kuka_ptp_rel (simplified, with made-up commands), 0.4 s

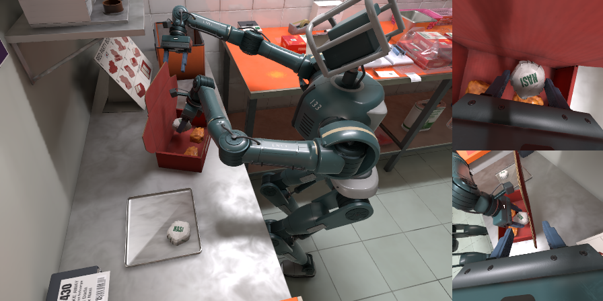R joints 101 21 -75 27 -55 98 -71, 630 -164 1051, 1 74 -68, 100 -3 -3, 59. L joints 89 5 -83 73 -118 85 66, 584 -37 881, 44 -1 -90, -3 -100 -1, 71. Torso joints 270. Base. Camera 340 788 1588, 5 -70 -71, -99 -11 3

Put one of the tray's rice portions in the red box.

L: PTP_REL {A1 -4.07, A2 -0.98, A3 -2.64, A4 -2.31, A5 -3.09, A6 -4.38, A7 0.56}
L: GRIP(68.2)
